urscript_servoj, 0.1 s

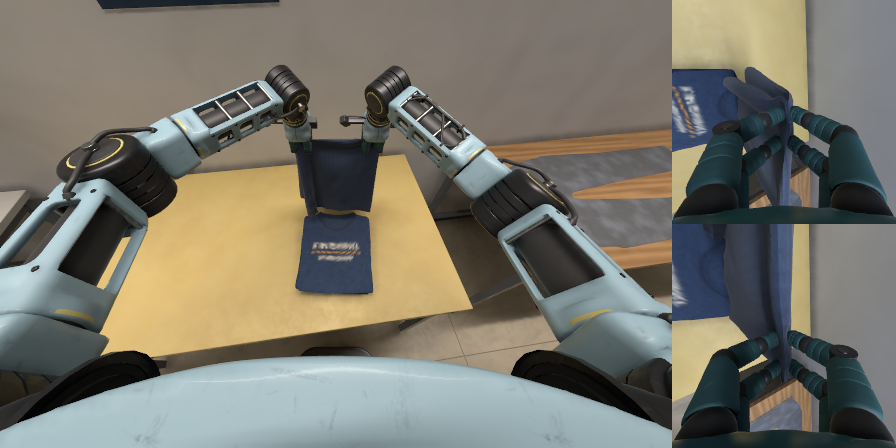R joints 69 14 -59 64 41 -80 41, 684 -100 408, 48 0 -87, 87 0 48, 3, tips 18 -10 128, 19 9 128, -19 9 129, -19 -8 128. L joints 83 17 -85 63 -118 70 48, 683 97 406, 48 0 -88, 88 -2 48, 0, tips 19 11 128, 19 -6 127, -19 -8 128, -19 10 129. Torso joints 945. Base. Head 0 57. Camera 126 2 831, 54 0 -84, 0 -100 0
servoj([1.2105, 0.2465, -1.0333, 1.1178, 0.7177, -1.3997, 0.7112]) # right
rq_move(249) # right
set_thumb([0.018, -0.010, 0.128]) # right
set_index([0.019, 0.009, 0.128]) # right
set_middle([-0.019, 0.009, 0.129]) # right
set_ring([-0.019, -0.008, 0.128]) # right
servoj([1.4573, 0.2994, -1.4777, 1.0920, -2.0655, 1.2302, 0.8340]) # left
rq_move(254) # left
set_thumb([0.019, 0.011, 0.128]) # left
set_index([0.019, -0.006, 0.127]) # left
set_middle([-0.019, -0.008, 0.128]) # left
set_ring([-0.019, 0.010, 0.129]) # left
set_torso([0.945])
set_base([0.000, 0.000, 0.0000])
set_head([-0.0012, 1.0000])

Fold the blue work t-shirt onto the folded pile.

servoj([1.2107, 0.2454, -1.0332, 1.1169, 0.7166, -1.3999, 0.7142]) # right
rq_move(255) # right
set_thumb([0.019, 0.013, 0.114]) # right
set_index([0.019, -0.025, 0.103]) # right
set_middle([-0.019, -0.027, 0.102]) # right
set_ring([-0.019, 0.025, 0.102]) # right
servoj([1.4572, 0.3016, -1.4775, 1.0938, -2.0653, 1.2292, 0.8320]) # left
rq_move(255) # left
set_thumb([0.018, -0.013, 0.114]) # left
set_index([0.019, 0.026, 0.103]) # left
set_middle([-0.019, 0.026, 0.102]) # left
set_ring([-0.019, -0.026, 0.103]) # left
set_head([-0.0033, 1.0000])
